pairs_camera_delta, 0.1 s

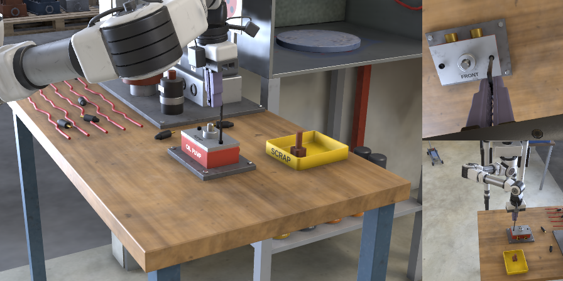R 7 -81 1259, 5 92 39, 53 30 -79, 4. Base. Camera 528, 1 -93 -36

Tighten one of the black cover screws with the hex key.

position x=-1 y=+0 z=+3 rotation rx=-0.1 ry=+8.2 rz=+3.2 grip=-4
